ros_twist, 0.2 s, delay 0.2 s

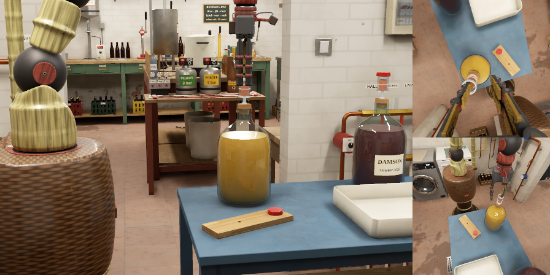R 608 90 384, -1 0 -100, -41 -91 0, 48. Camera 32 -1399 527, 29 94 -20, 96 -29 -1

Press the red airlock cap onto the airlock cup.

twist: {linear: {x: 0.016, y: 0.063, z: 0.049}, angular: {x: 0.00, y: 0.00, z: 0.00}}
gripper: {position: 0.048}
